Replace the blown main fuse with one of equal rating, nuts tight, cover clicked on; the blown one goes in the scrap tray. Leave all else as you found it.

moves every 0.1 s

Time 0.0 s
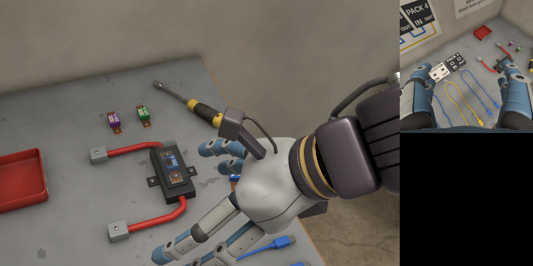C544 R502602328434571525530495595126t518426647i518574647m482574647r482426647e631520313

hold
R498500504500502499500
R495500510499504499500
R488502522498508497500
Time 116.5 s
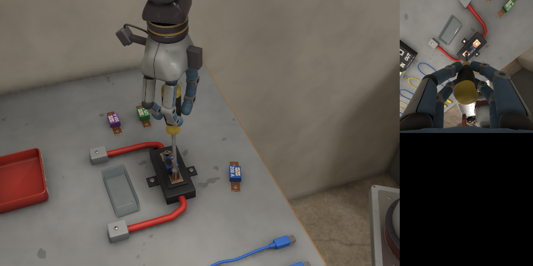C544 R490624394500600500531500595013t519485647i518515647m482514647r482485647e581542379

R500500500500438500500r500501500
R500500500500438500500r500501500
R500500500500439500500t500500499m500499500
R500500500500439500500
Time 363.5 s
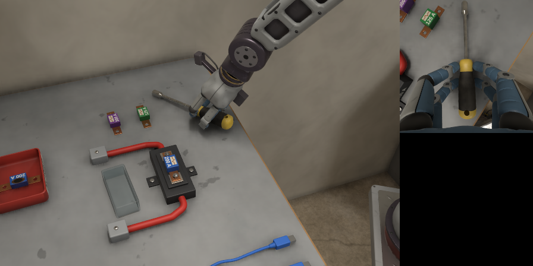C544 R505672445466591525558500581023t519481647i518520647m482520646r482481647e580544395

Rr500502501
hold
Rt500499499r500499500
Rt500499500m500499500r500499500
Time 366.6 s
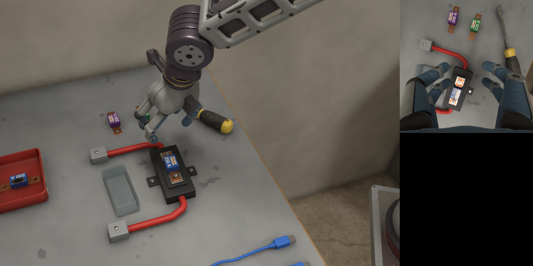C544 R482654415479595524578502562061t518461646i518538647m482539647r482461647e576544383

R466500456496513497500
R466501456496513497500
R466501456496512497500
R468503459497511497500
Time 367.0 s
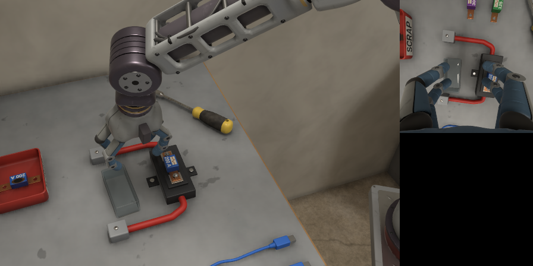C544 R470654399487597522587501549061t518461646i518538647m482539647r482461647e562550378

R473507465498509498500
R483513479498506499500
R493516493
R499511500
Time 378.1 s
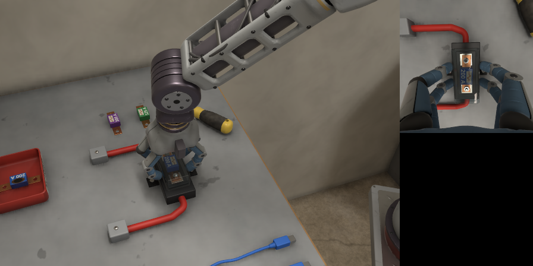C544 R487666401492597521594500534050t518467646i518533646m482533646r482467646e567548379

Rt500487501i500511501m500511501r500488501
Rt500491501m500508501r500491501
Ri500504500r500496500
Rm500501500r500499500
Rt500501500
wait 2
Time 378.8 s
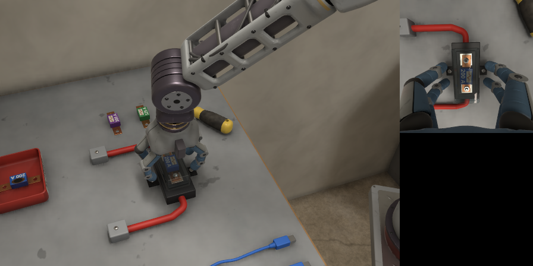C544 R487666401492597521594500534070t518457647i518543646m482543647r482457647e567547379

R500490500
R500480500
R502472500
R505470499
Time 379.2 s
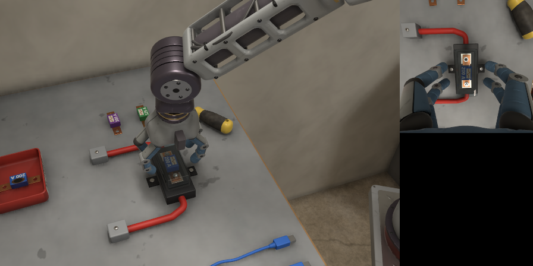C544 R487661401492597521594500535070t518457647i518543646m482543647r482457647e571546379

R512463497
R519460495
R522459495
R521462495
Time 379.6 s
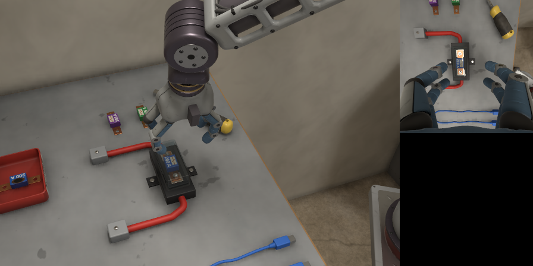C544 R494643400492597521594500535070t518457647i518543646m482543647r482457647e584541377

R516470496
R510480498
R505491499
hold
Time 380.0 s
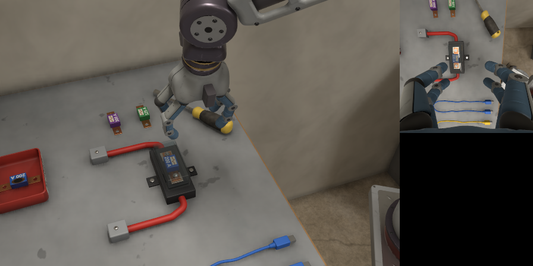C544 R499633399492597521594500534070t518457647i518543646m482543647r482457647e592539376

hold
hold
hold
hold
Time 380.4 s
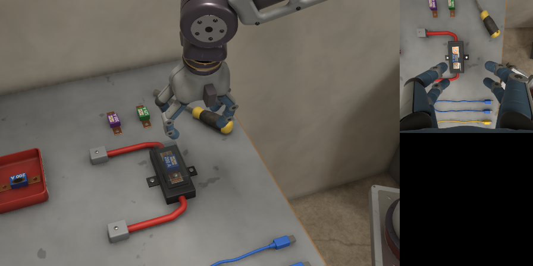C544 R500633399492597521594500534070t518457647i518543646m482543647r482457647e592539376

hold
hold
hold
hold
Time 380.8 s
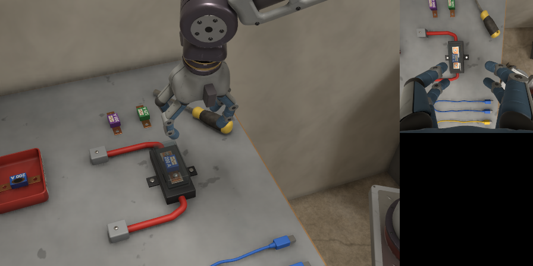C544 R500633399492597521594500534070t518457647i518543646m482543647r482457647e592539376

done
